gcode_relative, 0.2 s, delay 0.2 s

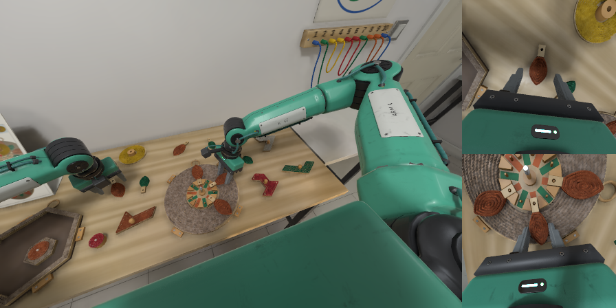R 451 -108 830, -8 24 -97, 95 31 0, 40. L 540 289 848, 22 10 -97, 41 -91 0, 66. Base. Camera 129 -25 1343, 62 -22 -75, -33 -94 0

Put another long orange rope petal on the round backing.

T1 G91 G1 X0.2 Y0.2 Z-1.0 A0.0 B0.0 C0.0 S37.5
T2 G91 G1 X-0.6 Y-0.2 Z0.2
